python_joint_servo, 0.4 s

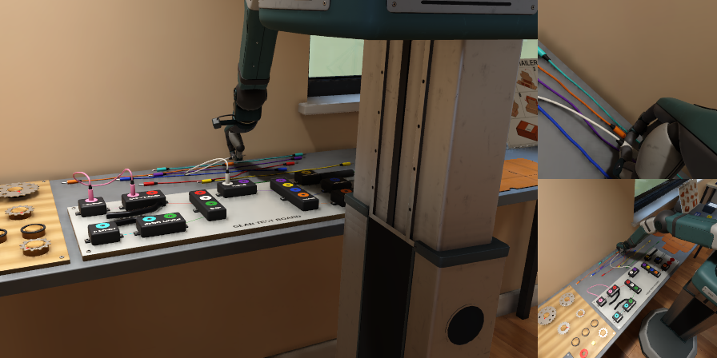R joints 97 97 50 -9 -7, -14 -682 25, -8 -8 -99, -3 -100 8, 0, tips 18 38 105, 19 55 107, 6 44 66. Torso joints 897. Base. Camera 401 660 426, -34 -89 -31, -94 35 2
arm.servo_j([1.695, 1.695, 0.871, -0.153, -0.116])
arm.gripper.move(0.000)
arm.move_thumb(0.018, 0.038, 0.105)
arm.move_index(0.019, 0.055, 0.107)
arm.move_middle(0.006, 0.044, 0.066)
torso.move(0.897)
base.move(0.000, 0.000, 0.000)

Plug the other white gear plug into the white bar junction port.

arm.servo_j([1.678, 1.386, 1.423, -0.500, 0.146])
arm.move_thumb(0.020, 0.055, 0.095)
arm.move_index(0.023, 0.037, 0.095)
arm.move_middle(0.006, 0.044, 0.063)
